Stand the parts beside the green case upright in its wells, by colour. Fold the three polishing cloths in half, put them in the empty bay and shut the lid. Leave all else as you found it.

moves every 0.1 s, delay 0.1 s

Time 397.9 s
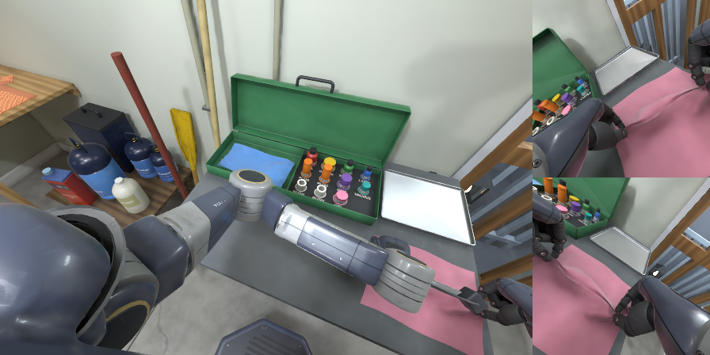C550 R616639271485599505530500595000t514537624i517552625m507544567r490542559l478541553e568635210 L574639290513599492454499411000t516450623i515436625m506455563r490457556l478458551e491597315 E522550

R498487500 L499487500
R498484500 L499484500e504491503
R498483500 L498484500e503490504
R498484501 L498484501
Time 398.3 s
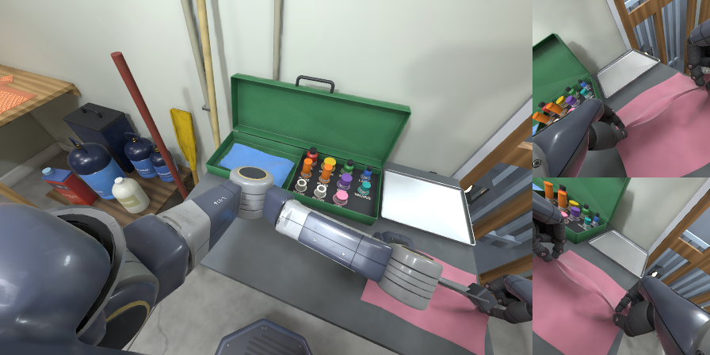C550 R616633271485599505530500595000t514537624i517552625m507544567r490542559l478541553e573633209 L575634290513599492454499411000t516450623i515436625m506455563r490457556l478458551e492594316 E522550

R498484501 L497483501
R498484501 L497483501
R497483502 L497484501
R496484503 L496484501
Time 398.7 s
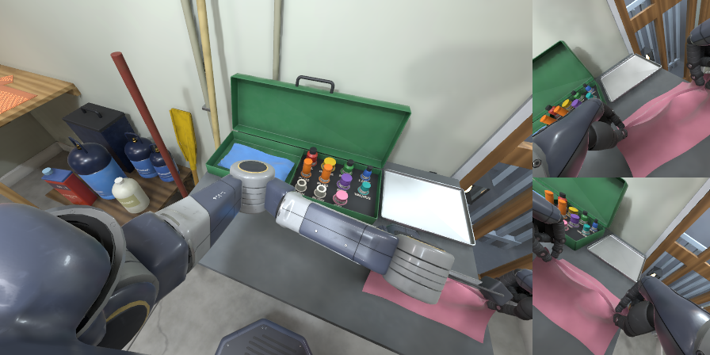C550 R616626272485599505530500595000t514537624i517552625m507544567r490542559l478541553e580631208 L574627291513599492454499411000t516450623i515436625m506455563r490457556l478458551e493591317 E522550

R497484503 L496484501
R497484502 L497484502
R497484502 L496484501500500501500e502491503
R497484502 L496485501e502490503
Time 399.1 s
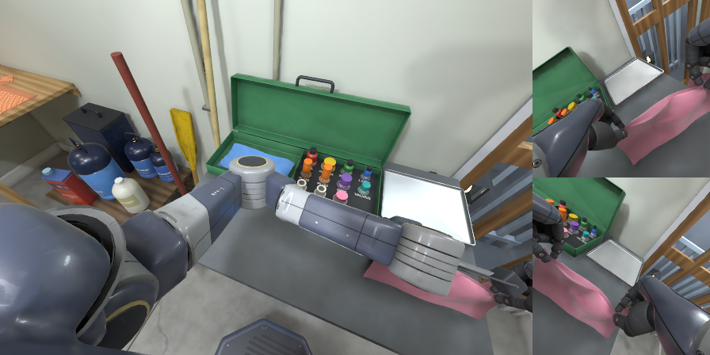C550 R615619273485599505530500595000t514537624i517552625m507544567r490542559l478541553e587628208 L573620292513599492454499411000t516450623i515436625m506455563r490457556l478458551e493588318 E522550

R497486502e516491497 L497487501e501492503
R497489502e514491495 L497490501
R498492501e510493495 L498492500
Re507495495 L498495500
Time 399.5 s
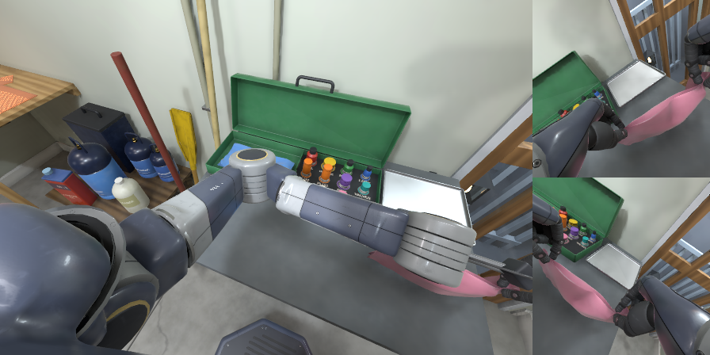C550 R614614274485599505530500595000t514537624i517552625m507544567r490542559l478541553e592624207 L572615292513599492454499411000t516450623i515436625m506455563r490457556l478458551e494585319 E522550

R498498499
hold
hold
hold
